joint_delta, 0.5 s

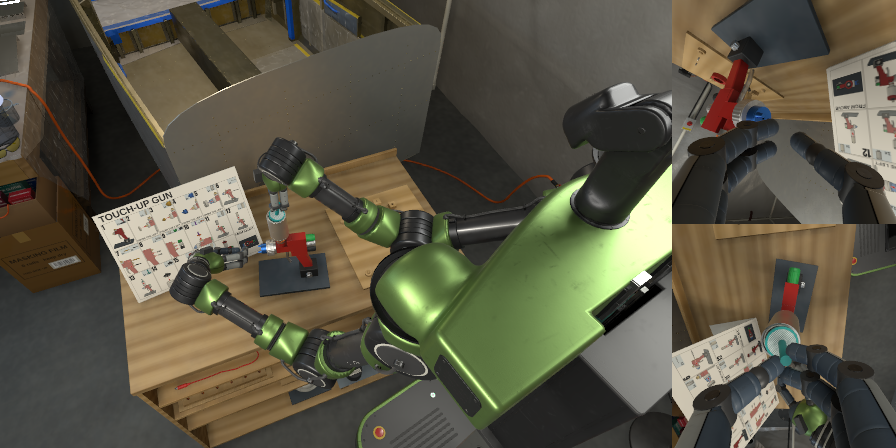R joints -47 53 76 -34 -96 -137, 594 226 1254, 10 5 -99, -98 16 -9, 0, tips 0 -8 145, 12 10 147, -12 3 144. L joints 32 21 88 44 -75 -155, 633 344 1075, 27 -80 -54, 86 45 -25, 11, tips 0 15 146, 12 -13 146, -12 -13 147. Torso joints 736. Base. Camera -84 457 2066, 52 -32 -79, -53 -85 -1

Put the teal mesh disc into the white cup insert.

R511557389527486498501t500506498i500490495m500500500 L500500500500500500501t500500500i500499500m500500500 B500500500
